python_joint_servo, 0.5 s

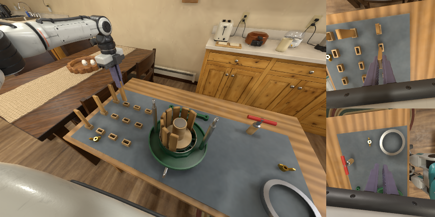R joints 148 62 -124 107 -61 101 -29, 380 -330 313, 0 0 -100, -93 36 0, 12. L joints 107 45 -111 59 105 -88 -83, 573 400 174, 0 0 -100, 100 -9 0, 10. Torso joints 370. Base. Head 17 46. Camera 147 24 520, 67 21 -72, 29 -96 0
right.servo_j([2.579, 1.075, -2.162, 1.867, -1.059, 1.763, -0.504])
right.gripper.move(0.012)
left.servo_j([1.868, 0.780, -1.943, 1.038, 1.835, -1.539, -1.444])
left.gripper.move(0.010)
torso.move(0.370)
base.move(0.000, 0.000, 0.000)
head.move(0.299, 0.800)

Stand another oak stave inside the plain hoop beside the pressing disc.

right.servo_j([2.580, 1.074, -2.161, 1.865, -1.058, 1.764, -0.504])
left.servo_j([2.081, 0.931, -1.934, 1.484, 1.863, -1.651, -1.038])
left.gripper.move(0.000)
